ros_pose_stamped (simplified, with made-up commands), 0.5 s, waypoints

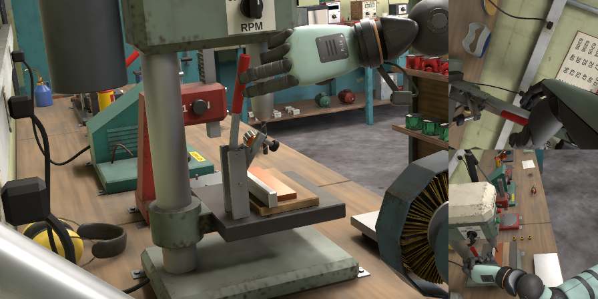R 720 40 1219, 40 -87 -28, 91 40 6, 56, tips 15 11 125, 24 82 125, 5 82 125, -11 40 66, -27 38 59. Base. Camera 1039 843 1361, -28 -92 -26, -95 31 -8
pose: {position: {x: 0.7204, y: 0.0398, z: 1.2189}, orientation: {x: 0.454, y: 0.660, z: -0.307, w: 0.514}}
gripper: {position: 0.0557}
thumb: {thumb_x: 0.0149, thumb_y: 0.0114, thumb_z: 0.1245}
index: {index_x: 0.0237, index_y: 0.0820, index_z: 0.1252}
middle: {middle_x: 0.0050, middle_y: 0.0821, middle_z: 0.1254}
ring: {ring_x: -0.0113, ring_y: 0.0398, ring_z: 0.0656}
little: {little_x: -0.0271, little_y: 0.0378, little_z: 0.0590}
base: {forward: 0.0000, left: 0.0000, turn_left: 0.000}

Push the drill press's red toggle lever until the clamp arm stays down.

pose: {position: {x: 0.7348, y: 0.0064, z: 1.2236}, orientation: {x: 0.450, y: 0.583, z: -0.402, w: 0.544}}
gripper: {position: 0.0560}
thumb: {thumb_x: 0.0147, thumb_y: 0.0118, thumb_z: 0.1245}
index: {index_x: 0.0233, index_y: 0.0818, index_z: 0.1252}
middle: {middle_x: 0.0050, middle_y: 0.0818, middle_z: 0.1254}
ring: {ring_x: -0.0115, ring_y: 0.0397, ring_z: 0.0656}
little: {little_x: -0.0272, little_y: 0.0380, little_z: 0.0595}
base: {forward: -0.0001, left: -0.0002, turn_left: 0.000}
